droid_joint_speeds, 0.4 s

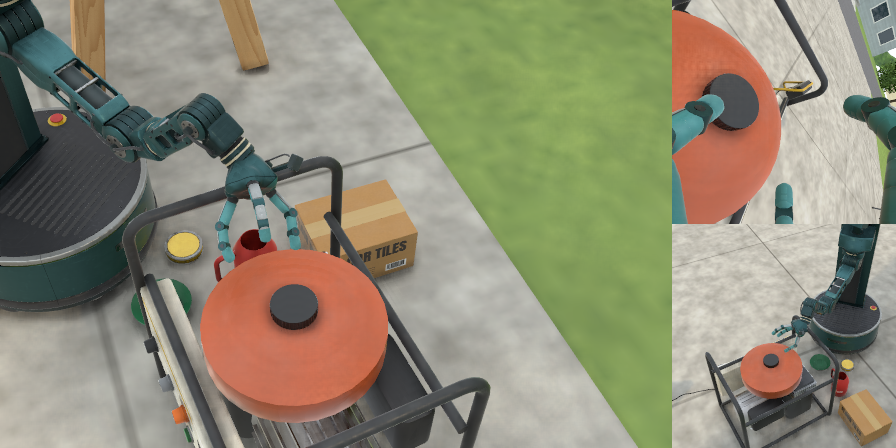R joints 14 65 70 6 -84 80, 762 -243 634, 55 -71 -44, -55 -70 45, 116, tips 0 -67 153, 57 33 153, -57 33 153. Torso joints 88. Camera 1221 -1034 1736, -25 61 -76, 92 39 1

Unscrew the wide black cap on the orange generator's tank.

[-0.10, 0.18, -1.22, -0.48, 1.33, 0.18, 0.21, 0.000, 0.000, 0.000, 0.000, 0.000, 0.000, 0.000, 0.000, 0.000, 0.000]
